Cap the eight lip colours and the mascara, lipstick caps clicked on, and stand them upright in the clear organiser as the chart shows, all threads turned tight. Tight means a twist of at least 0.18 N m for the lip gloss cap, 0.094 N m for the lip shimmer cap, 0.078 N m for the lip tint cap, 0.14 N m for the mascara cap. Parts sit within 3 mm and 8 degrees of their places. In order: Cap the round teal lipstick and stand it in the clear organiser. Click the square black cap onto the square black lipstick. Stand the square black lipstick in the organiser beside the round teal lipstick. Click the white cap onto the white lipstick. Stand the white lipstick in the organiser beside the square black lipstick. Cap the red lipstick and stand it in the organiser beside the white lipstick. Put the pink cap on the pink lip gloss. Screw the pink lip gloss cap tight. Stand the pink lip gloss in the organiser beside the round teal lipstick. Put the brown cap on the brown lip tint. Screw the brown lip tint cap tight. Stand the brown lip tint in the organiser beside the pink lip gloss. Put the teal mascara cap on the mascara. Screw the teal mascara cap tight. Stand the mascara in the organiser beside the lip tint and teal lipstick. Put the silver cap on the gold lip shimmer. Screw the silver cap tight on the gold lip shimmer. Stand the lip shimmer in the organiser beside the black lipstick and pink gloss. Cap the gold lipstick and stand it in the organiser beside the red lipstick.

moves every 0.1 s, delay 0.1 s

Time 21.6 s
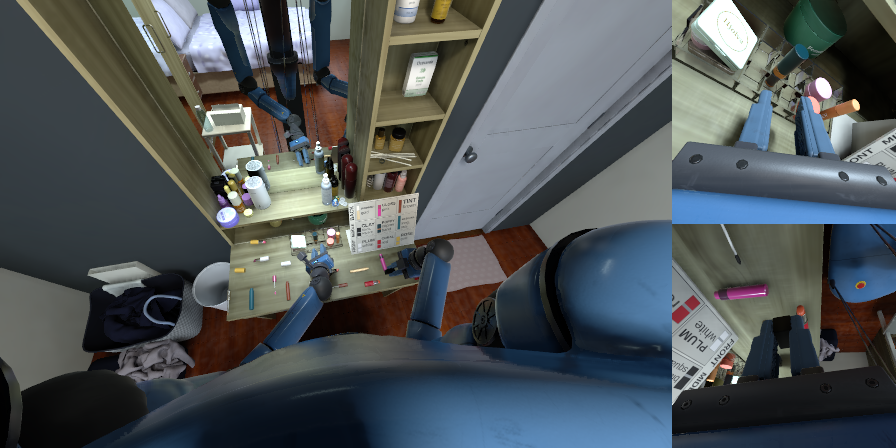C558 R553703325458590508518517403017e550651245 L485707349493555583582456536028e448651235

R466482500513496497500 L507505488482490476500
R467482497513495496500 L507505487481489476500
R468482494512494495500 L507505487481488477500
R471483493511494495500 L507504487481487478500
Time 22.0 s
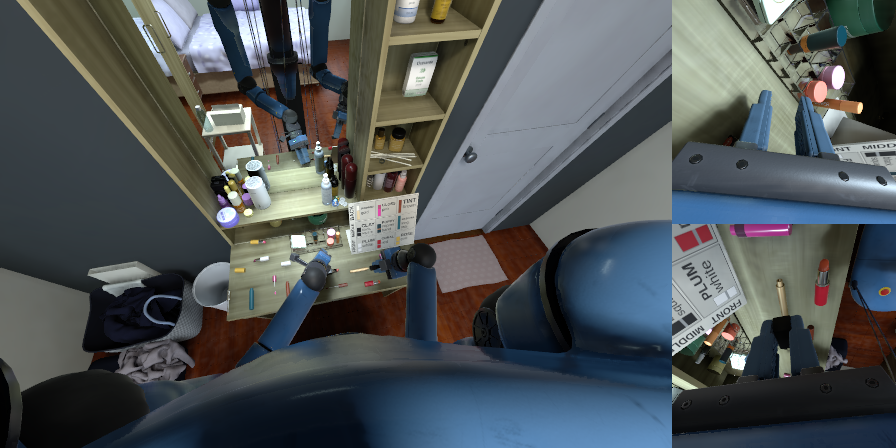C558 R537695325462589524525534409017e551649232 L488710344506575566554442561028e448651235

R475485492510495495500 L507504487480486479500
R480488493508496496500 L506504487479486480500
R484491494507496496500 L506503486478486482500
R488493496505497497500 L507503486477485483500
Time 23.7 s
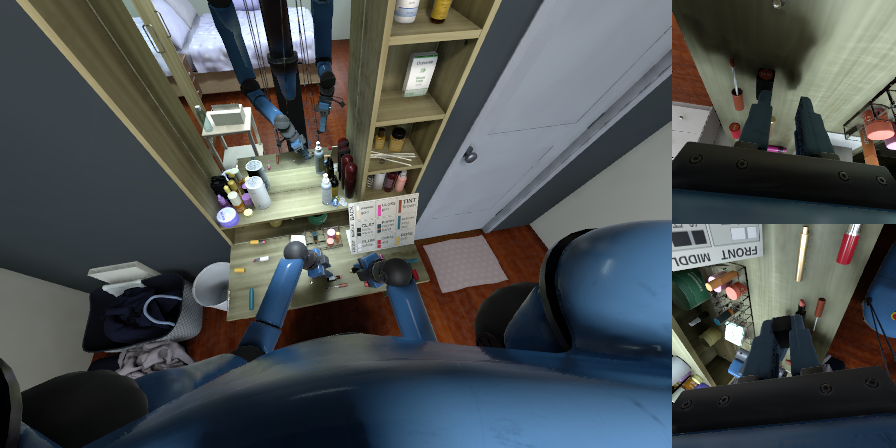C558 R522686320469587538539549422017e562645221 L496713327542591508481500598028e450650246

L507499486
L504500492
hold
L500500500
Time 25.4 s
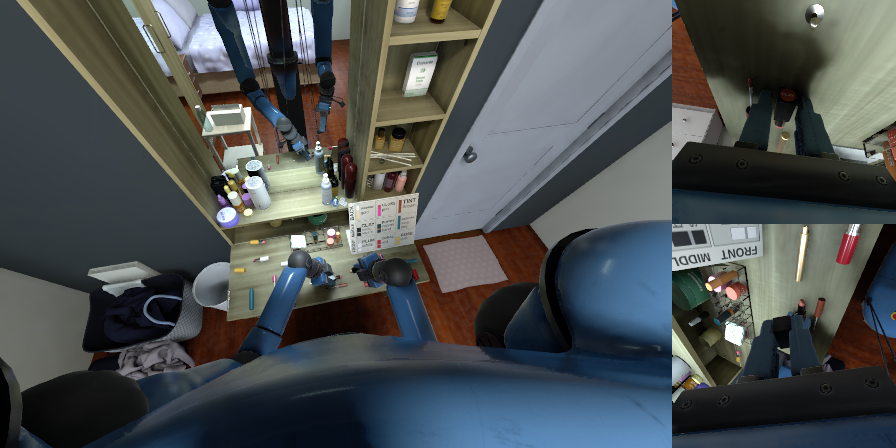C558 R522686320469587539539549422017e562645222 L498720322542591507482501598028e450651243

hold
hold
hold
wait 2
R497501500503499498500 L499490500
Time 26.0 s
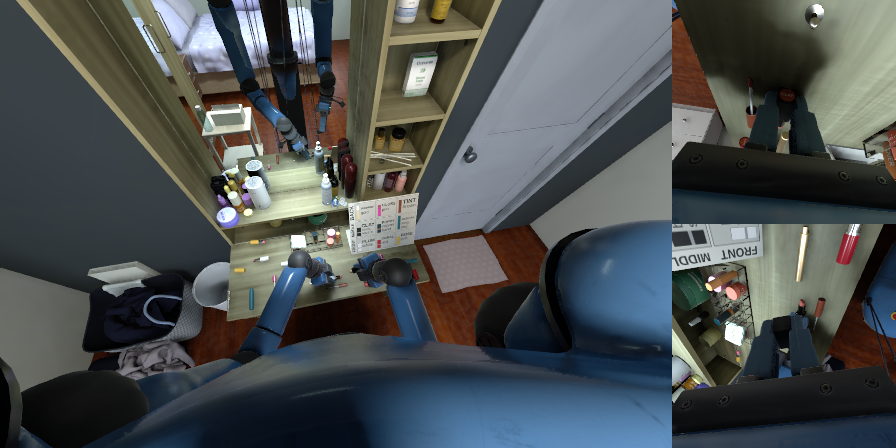C558 R522686320469587539539549422017e562645222 L498720322542591507482501598017e450651243

R494502500507498496500 L498481499499501499500
R491502500511497495500 L496478497496502494500
R488502500514496494500 L495478496493503487500
R486503500516496493500 L496481495490505480500
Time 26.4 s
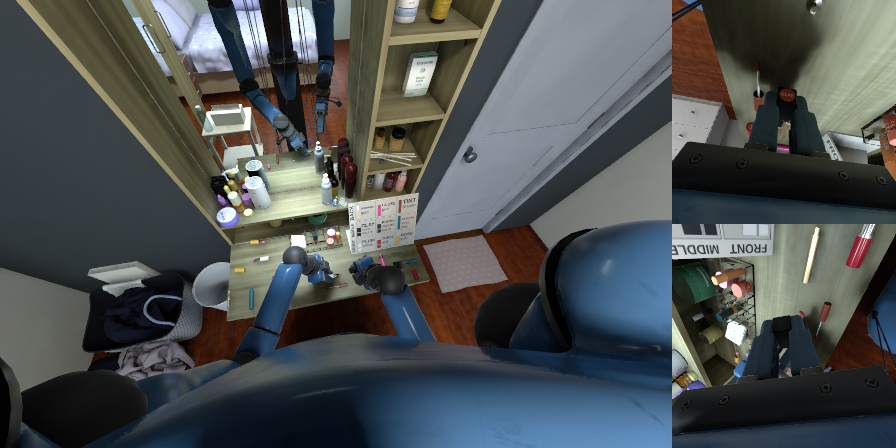C558 R519687321473583548545555430017e567644220 L497712322548588502484506599017e450651243

R485503501517495492500 L498485494487506475500
R486503501516495492500 L499487495487506473500
R487503500515496492500 L498487495488506473500
R489502500513497493500 L498487496489505476500
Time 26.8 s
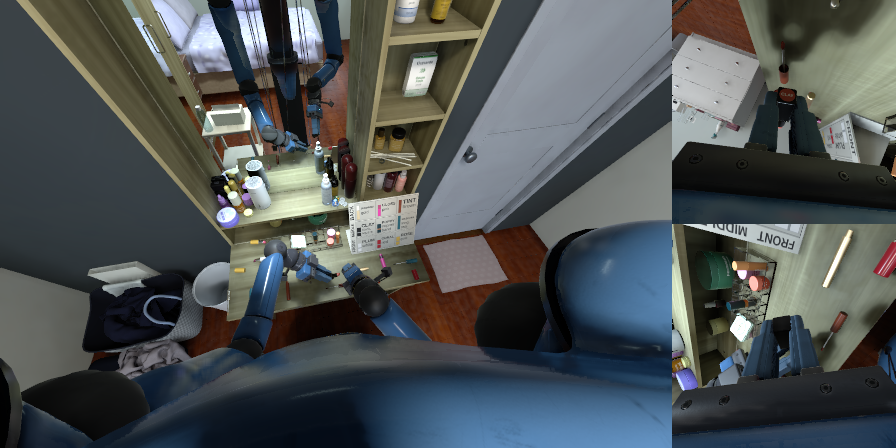C558 R512688321478572566557564448017e579642224 L496705319576562483499527596017e448650250

R491501500510498495500 L498489496491504480500
R493500500508499496500 L498492497493503485500
R495500499506499496500 L498494498495502490500
L499497499498501495500
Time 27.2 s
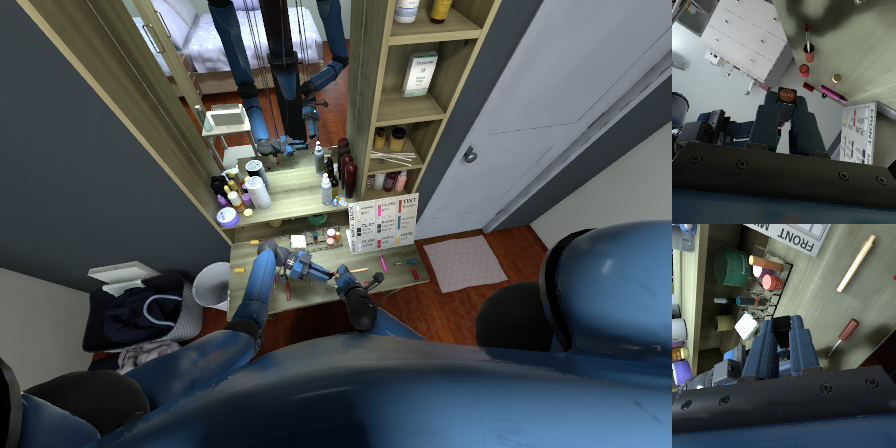C558 R508689321482563575563566460017e585643231 L495701318589536472514537592017e446647261

R500500500
hold
hold
R498501501501500500500
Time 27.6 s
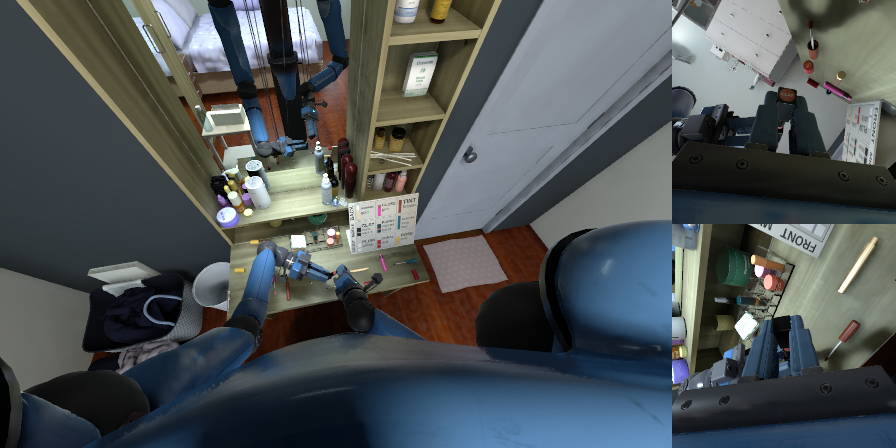C558 R508689320482562576564566461017e585643232 L494701318590533471515538591017e445647263

R496502501
R493505500
R491508498500499501500
R490508498
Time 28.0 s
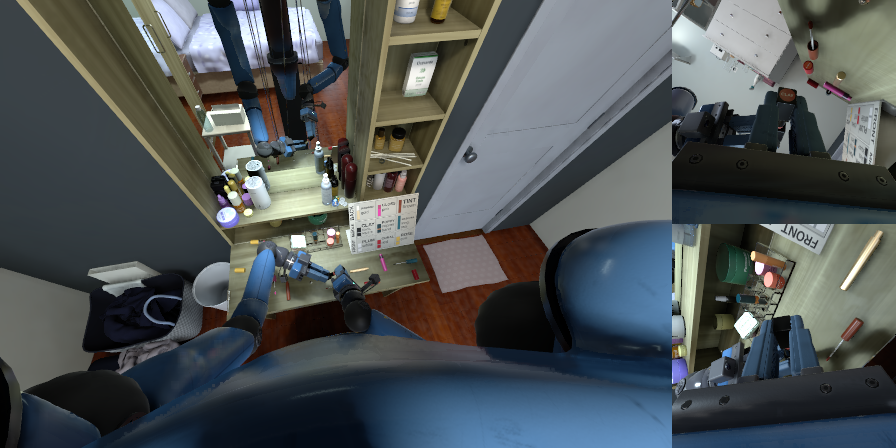C558 R506691321482562577564566462017e584644234 L494701318590533471515538591017e445647262

R491507498500500500500
R491507498
R491508498
R491507498499499500500 L500499500499500499500
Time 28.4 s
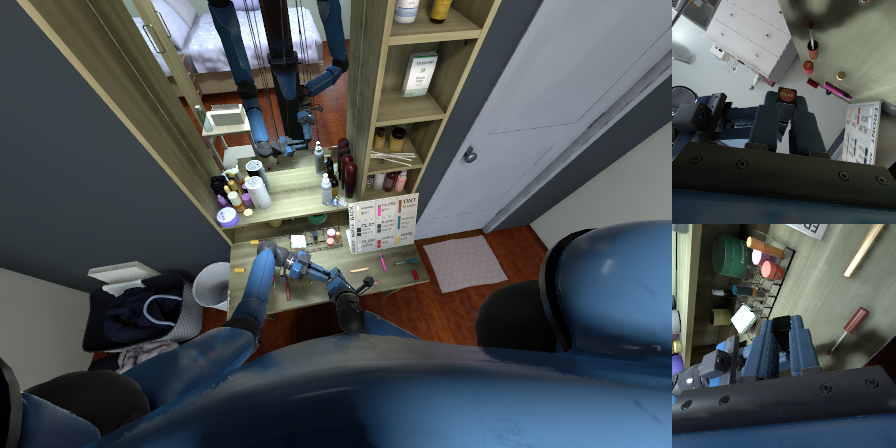C558 R502694320482561577564567462017e582645237 L494701318590533471515538591017e445647262

R491507498 L502498500
R491507499499498501500 L504497500500500498500
R491507499
R491506499498498501500
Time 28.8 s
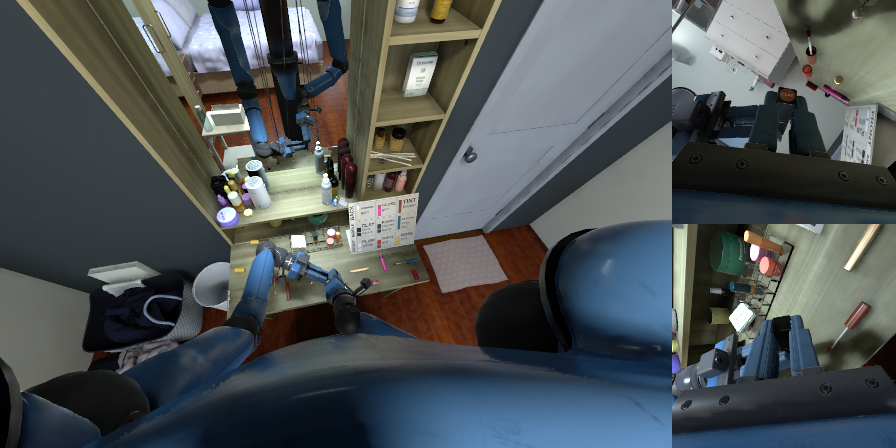C558 R500695319482561577564567462017e581646239 L493702317590534471515538591017e445646263

R493505500
R497502501499498501500
R502498501 L507494501500500498500
R504496502 L506495501
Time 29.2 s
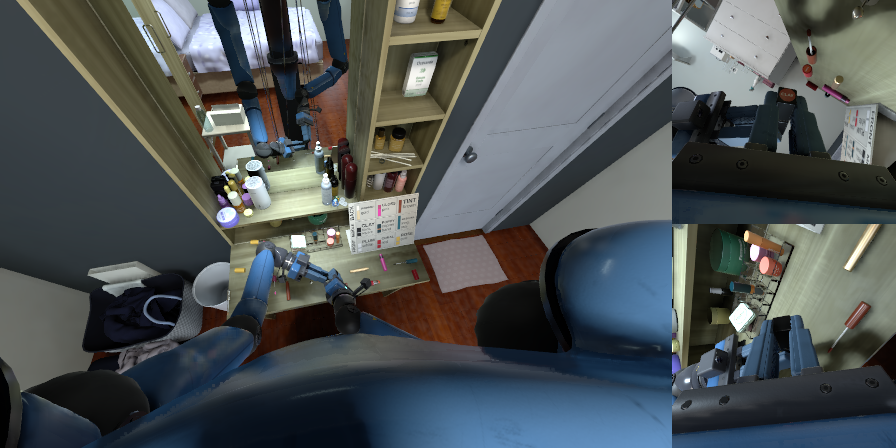C558 R501695319482562577564567462017e581646239 L493701317590533471515538591017e445646263

R505496502500499500500 L504497500500500499500
R503497501
R502498500 L500500499500501500500
hold
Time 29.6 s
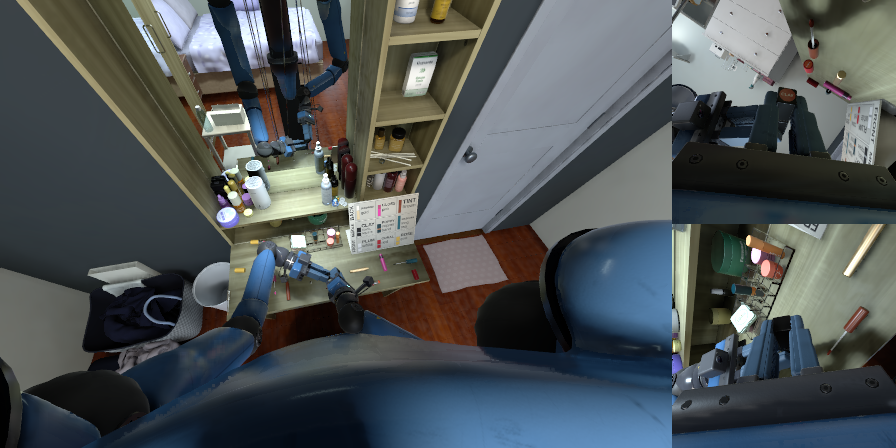C558 R502694320481562576564566462017e582645237 L495700318590532471515538591017e445647262

hold
R500499500500500500510
R500500499499499501500
R499501499495494503500
R499502500490489506500
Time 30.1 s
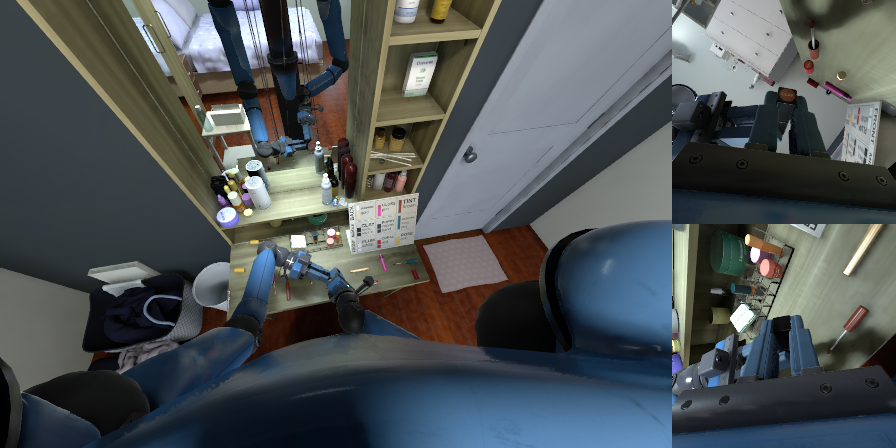C558 R502694320480563575564566462021e582645237 L495701317590533471515539591017e445647262

R499501500488488508500
R499499499487488508500 L500500500
R499500499487487507500
R499500500487485508500
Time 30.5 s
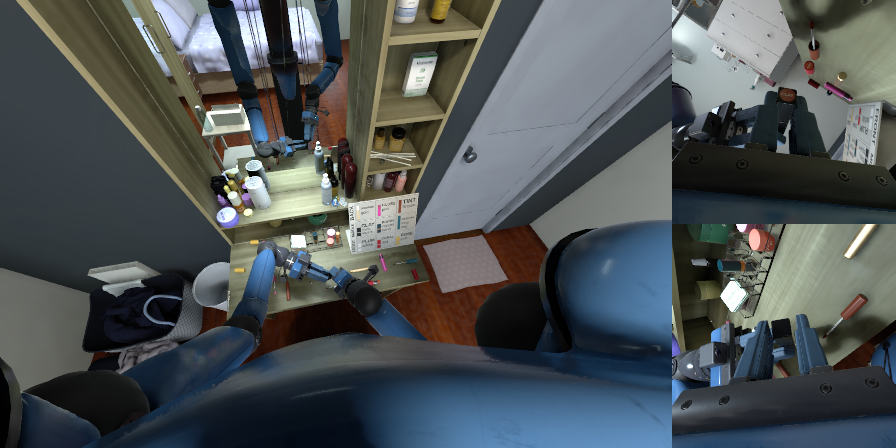C558 R502695320460572557564566461027e577644227 L494701318590533471516538591017e445646263

R498500499486485509500
R497499499485484510500
R498499499483481511500
R499499499483481511500
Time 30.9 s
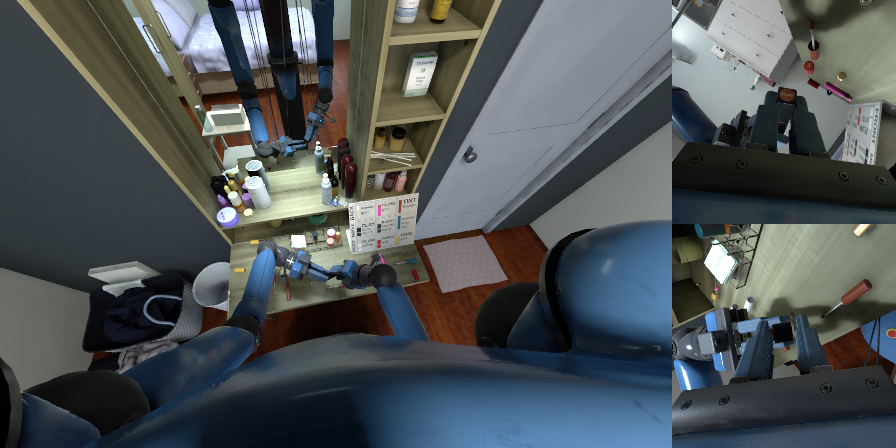C558 R501695320440575528564566461027e563647226 L495701318590533471516538591017e446646263

R499499499483482510500
R500499499484484509500
R500499499487486507500
R500499499492491504500
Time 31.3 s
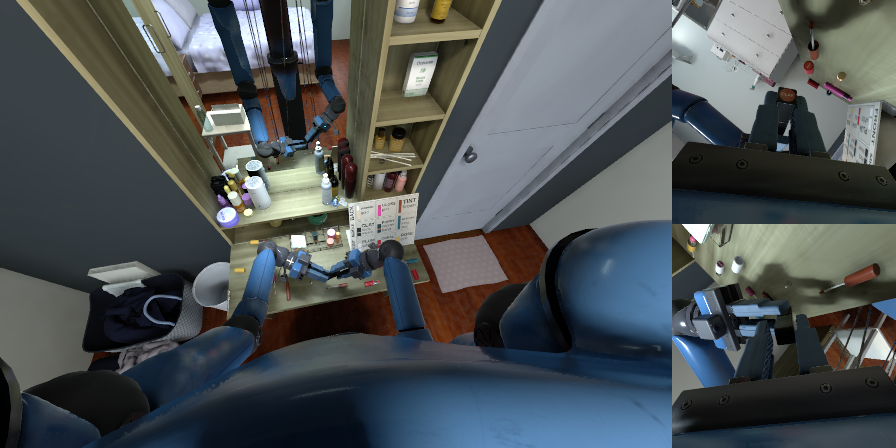C558 R501694319426567493564567461027e554651242 L495701317590533471516538591017e445646263

R500499499497497502473
R500500499
hold
hold
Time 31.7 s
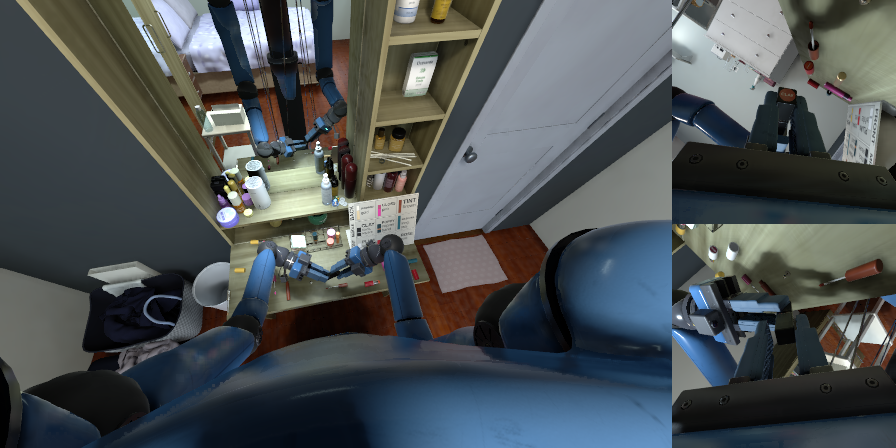C558 R501694319424564486564567462027e553651248 L495701318590533471516538591017e445646263

hold
hold
hold
hold
L501500499500500500511
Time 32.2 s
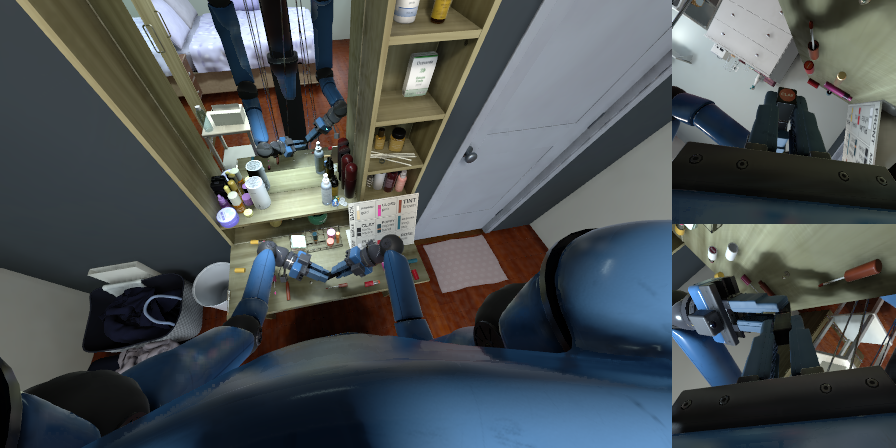C558 R501694319425564486564567462017e553651248 L494701318590532471516538591017e445646263

hold
R500500500500500500500 L500500500
hold
hold
hold
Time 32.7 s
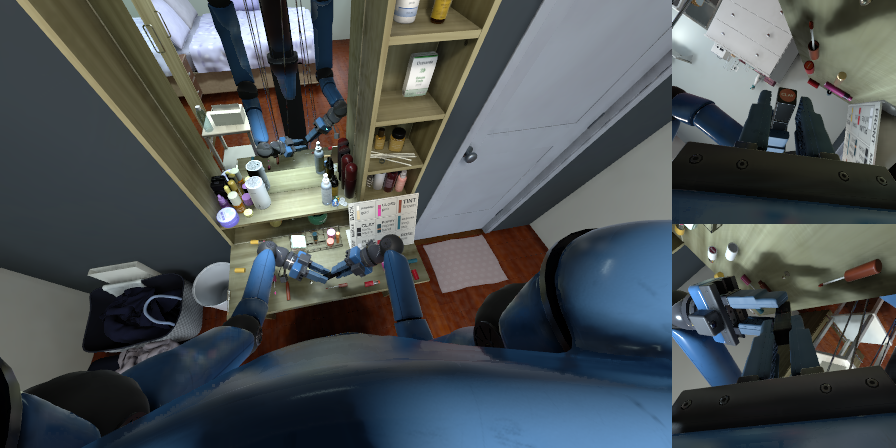C558 R501694319425564486564567462017e553651248 L494701317590532471516538591028e445646263

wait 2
L492497503
R499499501499500499500 L481494506500500501500
R496499505498502497500 L471495510501500507500
R493498510496504494500 L465499513503501514500
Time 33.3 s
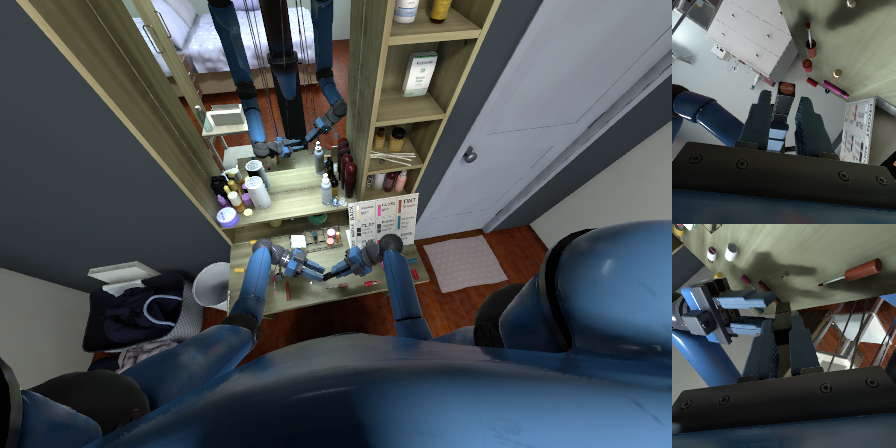C558 R501694320425565486564566461017e553651248 L489699319589534471515539591028e444646264

R490497516494507490500 L462506514504502522500
R486497521493510486500 L461512515504501529500
R483496526492514483500 L461514516505501532500
R480495531491517480500 L461513516505501533500
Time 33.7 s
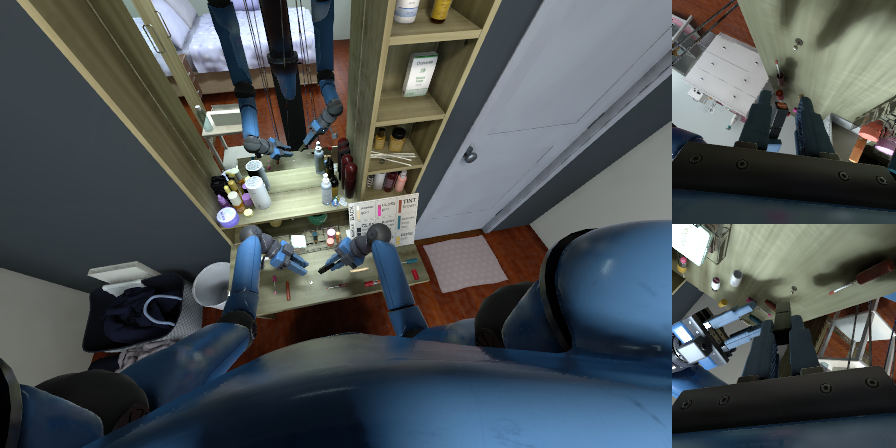C558 R495693327436576488569549446017e552651255 L472702326570566473502536593028e442646265

R478494533491519479500 L461512516505501533500
R478493534492521479500 L460512516505501532500
R478493535494522479500 L460511516505501532500
R478492535496522479500 L459510516506501533500
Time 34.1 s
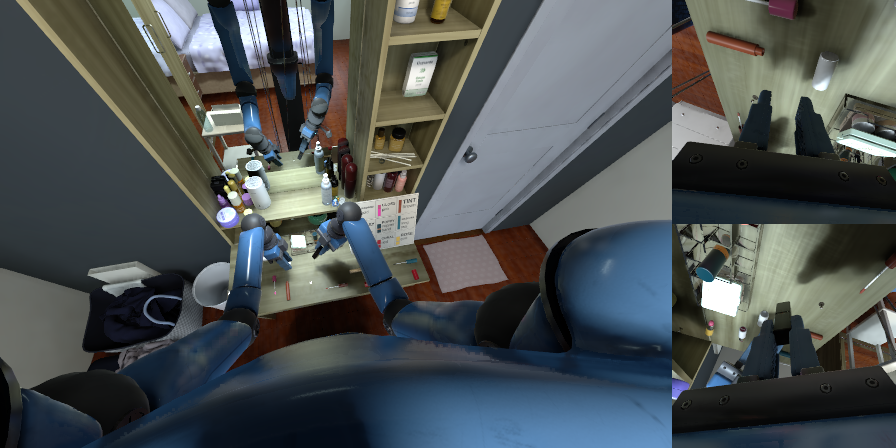C558 R486691342461592493560519422017e544649273 L454708333530593478488527596028e443645266

R479492534497523479500 L459509516506501533500
R480494533499522480500 L461508516506501532500
R482500528501519484500 L464506515505502529500
R486506523501516487500 L469504513505502525500
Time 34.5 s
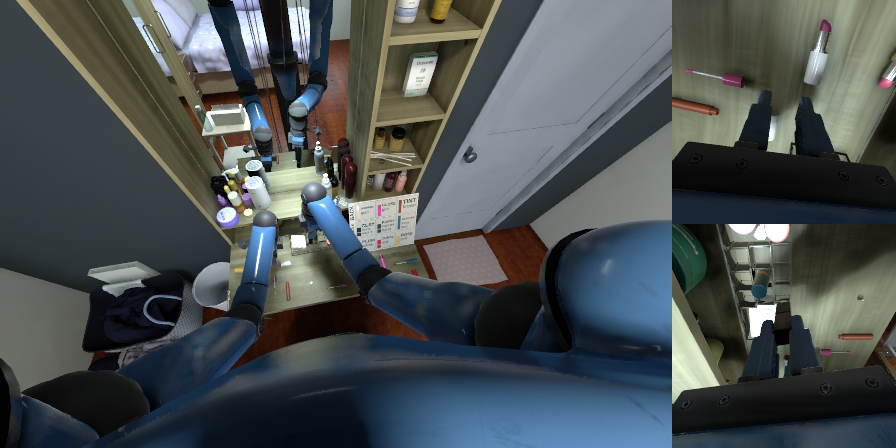C558 R476688357489599498533501406017e529640291 L436711340483598486480510597028e446644268

R492512514501510492500 L478503509504501519500
R496514506501505497500 L485502506503500513500
R499509501 L493501503502500507500
hold
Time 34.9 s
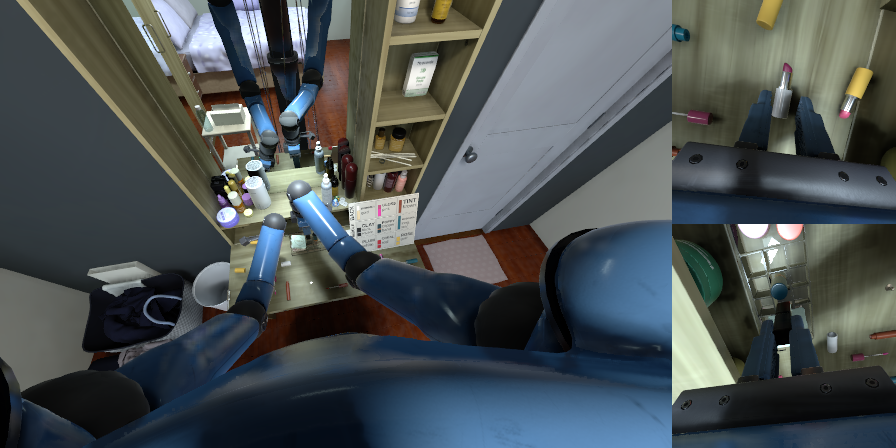C558 R473693363500600499520499402017e520632298 L427713344459591491479500598028e448643271

R501500499
hold
hold
R500506500500499499500 L500504499
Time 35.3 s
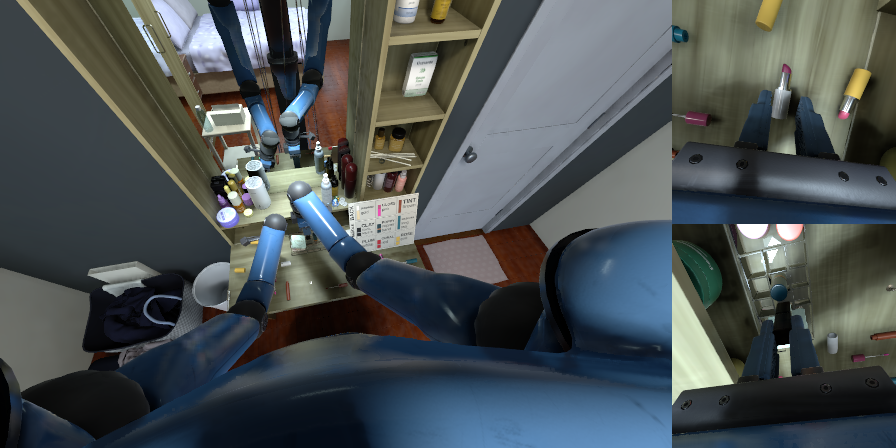C558 R473694363499600500520500402017e520633298 L427713344459591491479500598028e448643271

R500513500501499499500 L499507499499500500500
R500517500 L499509499
R501519500 L500510500
R500517500 L501510500
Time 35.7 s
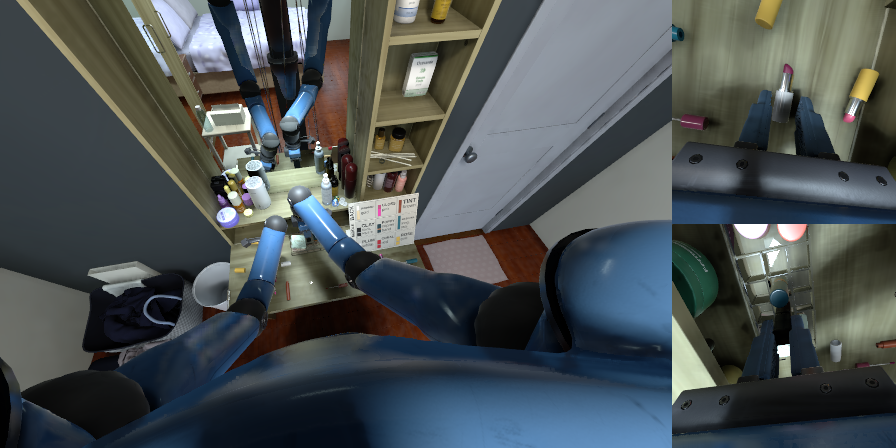C558 R473700363500600500521500402017e520632298 L426716344459591490479501598028e448643272

R500515500 L500508500
R500511500 L500506500
R500508500 L500504499
L500502499
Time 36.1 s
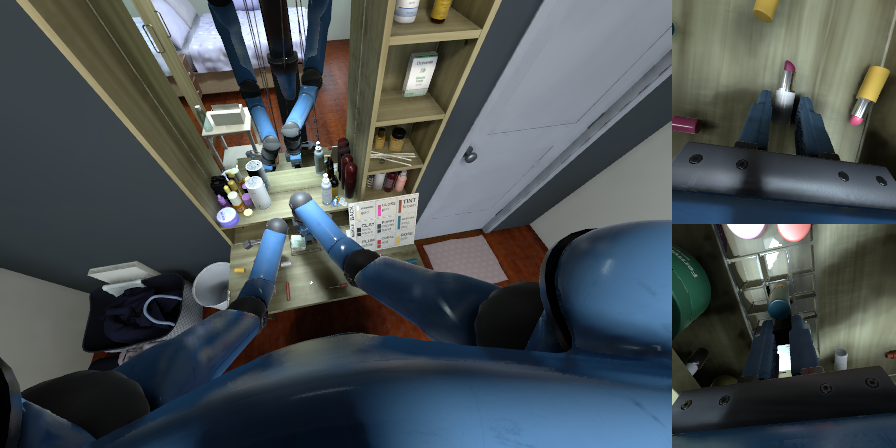C558 R473706363500600500521500402017e519631299 L426720344459591490479501598028e448642273

hold
L500500500
R500500500500500500510 L500500500500500500472
R500500500500500500509
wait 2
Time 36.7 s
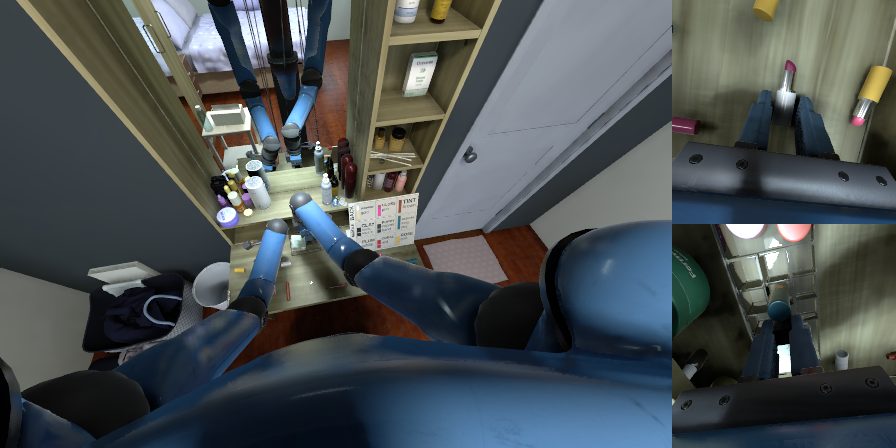C558 R473706363500600500521500402017e519631299 L426720344459591491479501598028e448642273

hold
hold
hold
hold
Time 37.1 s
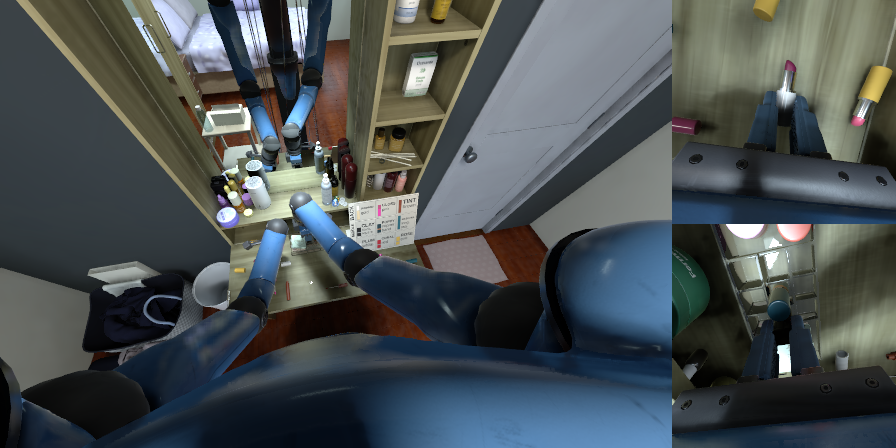C558 R473706363500600500521500402017e519631299 L426720344459591491479501598018e448642273

hold
hold
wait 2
L501491500
L503482499500501500500
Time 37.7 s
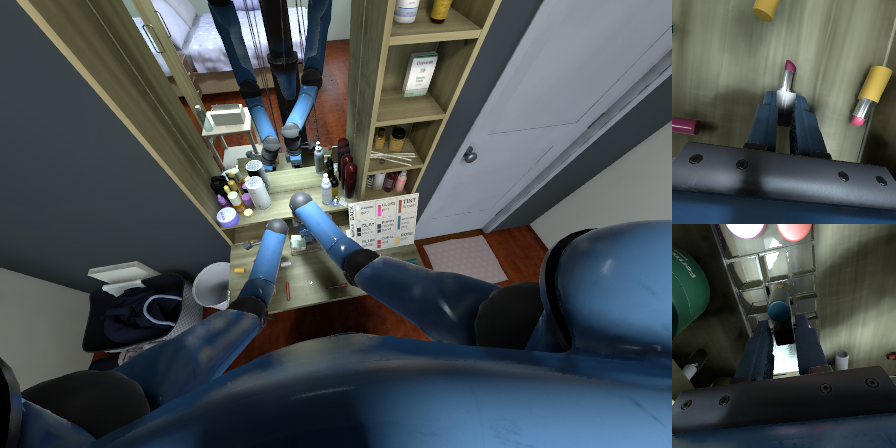C558 R473707363500600500521500402026e519631299 L426720343459591490479501598018e448642273

L507478494501505499500
R500498499 L511478488502510497500
R500492499 L516482477502517496500
R499485498 L519486467504524495500
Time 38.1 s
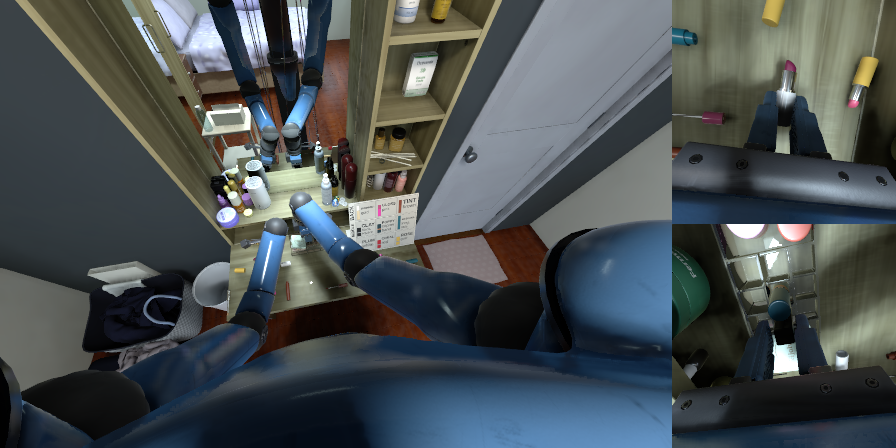C558 R473706363500600500521500402026e519631299 L430710340461592497491499600018e449646264

R495481494501500500500 L520487461505527495500
R489484487502500500500 L521487460506529497500
R479498477505501501500 L521488460507530499500
R470512469507501501500 L521488460508529500500
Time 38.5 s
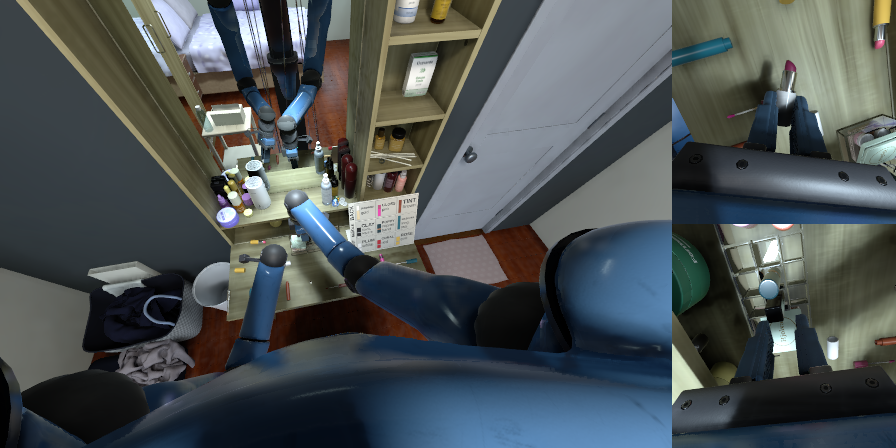C558 R469699359499600503521503402026e520633296 L439704323469593520532491594018e447651236

R467519466507500501500 L521487460509529501500
R467520468506500502500 L520487461509528503500
R472519472505501502500 L518489466508524504500
R478517477505501501500 L515491472508520504500
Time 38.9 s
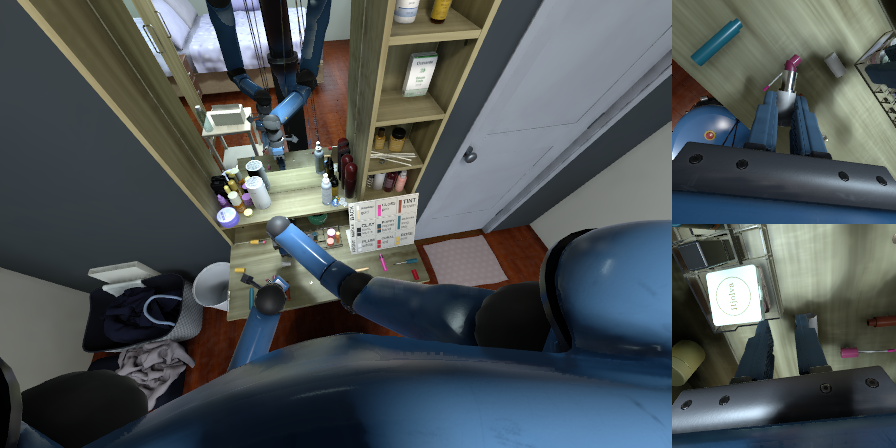C558 R455708345498599513520513403026e517637286 L448699306480588543568482571018e440647207

R485514485504500501500 L511493479506515504500
R491511491 L508495486504510503500
R496506496 L505498493502505501500
R499501499500500501500
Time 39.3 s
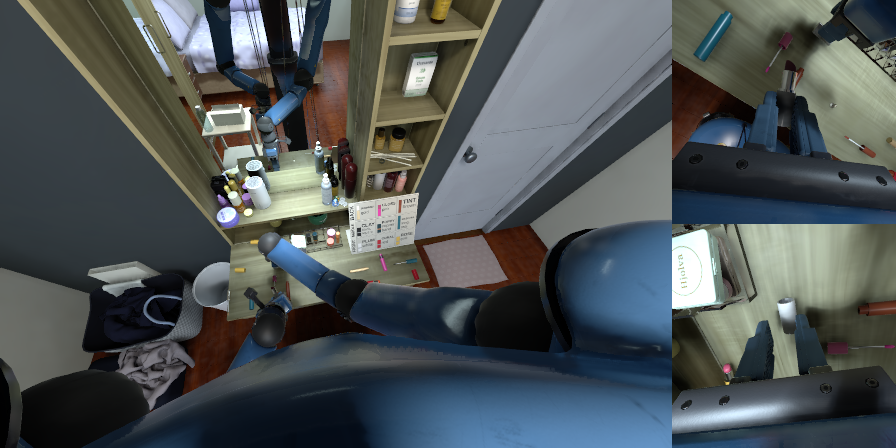C558 R449713338497598518519518404026e514638282 L453696297485583553582481554018e430641194

hold
hold
hold
hold
R500504500
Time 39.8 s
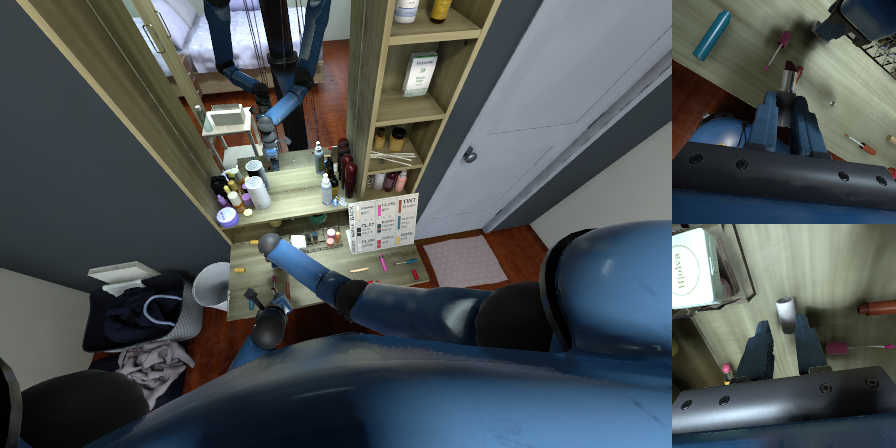C558 R449713338496598518519518404026e514638282 L453696297485583553582480553018e429640193

R500510501
R500512501
R500511500
R500510499
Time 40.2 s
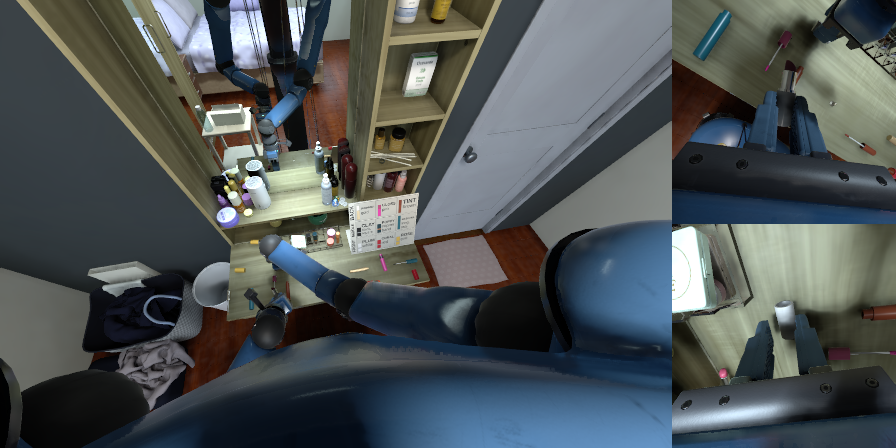C558 R449717339496598518519518404026e513637282 L453696297485583553582480553018e429640193

R500507500
R500503500
hold
hold
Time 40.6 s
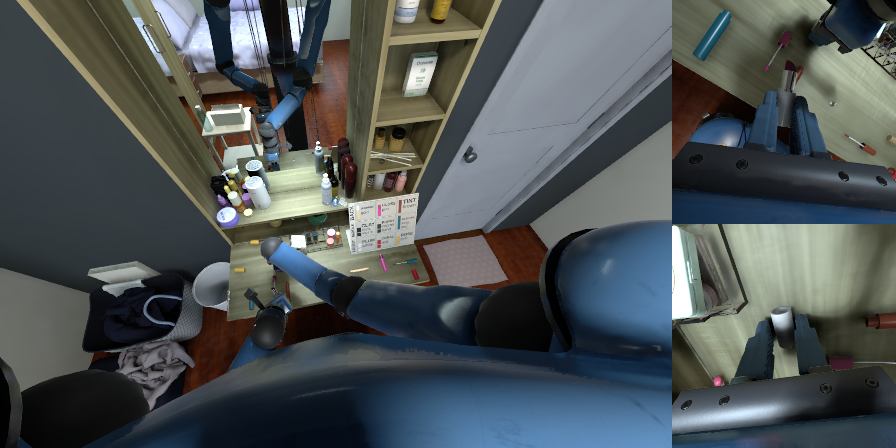C558 R449720338496598518519518404026e512636283 L453696297485583553582480553018e429640193

R500500500500500500474
hold
hold
hold
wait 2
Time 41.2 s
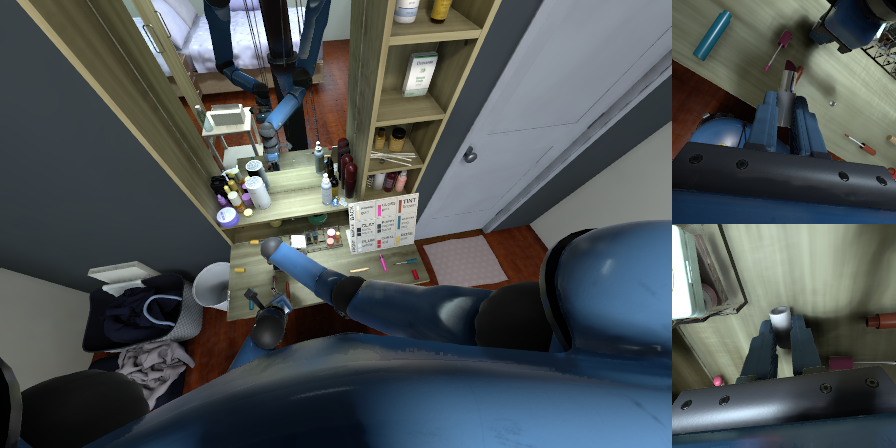C558 R449720338496598518519518404019e512636283 L453696297485583553582480553018e429640193

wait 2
R500491499
R501482499501501500500
R504478499502504503500
R508477499502507507500
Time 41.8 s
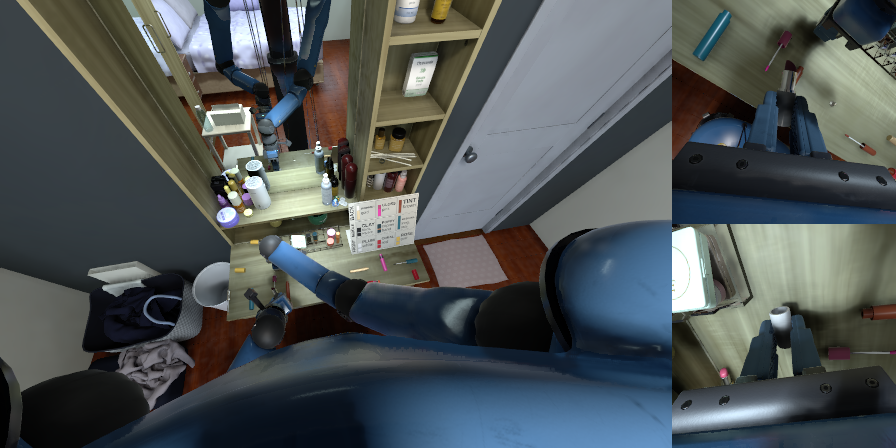C558 R449715338496598519518519403019e514637282 L453696297485583553582480553018e429640193

R515479501504512514500
R520482503505518519500
R522484504505520522500
R522485505504519523500 L501499500500501501500
